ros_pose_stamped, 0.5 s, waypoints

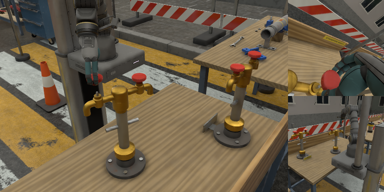R 473 -358 390, 0 0 -100, 71 -71 0, 40, tips 12 11 105, 18 63 105, 3 64 105. Base. Camera 1018 -743 727, -58 62 -53, 74 67 -3
pose: {position: {x: 0.4731, y: -0.3582, z: 0.3900}, orientation: {x: 0.924, y: 0.383, z: -0.003, w: 0.001}}
gripper: {position: 0.0400}
thumb: {thumb_x: 0.0121, thumb_y: 0.0108, thumb_z: 0.1045}
index: {index_x: 0.0179, index_y: 0.0632, index_z: 0.1051}
middle: {middle_x: 0.0030, middle_y: 0.0636, middle_z: 0.1049}
base: {forward: 0.0000, left: 0.0000, turn_left: 0.000}

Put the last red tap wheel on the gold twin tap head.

pose: {position: {x: 0.4743, y: -0.3575, z: 0.3613}, orientation: {x: 0.924, y: 0.383, z: -0.003, w: 0.002}}
gripper: {position: 0.0252}
thumb: {thumb_x: 0.0141, thumb_y: 0.0208, thumb_z: 0.1035}
index: {index_x: 0.0176, index_y: 0.0564, index_z: 0.1041}
middle: {middle_x: 0.0034, middle_y: 0.0604, middle_z: 0.1041}
